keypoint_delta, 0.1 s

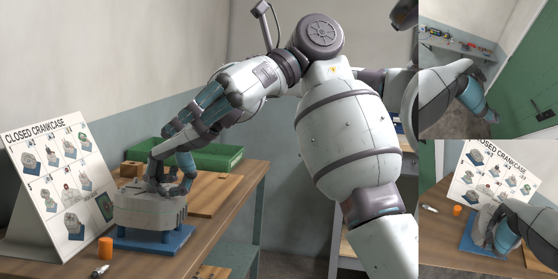R -68 396 1480, 0 100 -2, -92 1 40, 0, tips 25 45 132, 28 69 136, 9 55 84. L -34 149 997, -78 61 13, 14 -4 99, 68, tips 21 2 153, 21 -118 155, 9 -54 93. Base. Camera 1380, 1 17 99, 100 -7 0

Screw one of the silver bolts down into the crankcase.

R500501498500500504501500505t501508497i502490494m500500498 L500499501499501495500500504t500499500i500500500m500500500 B500500500
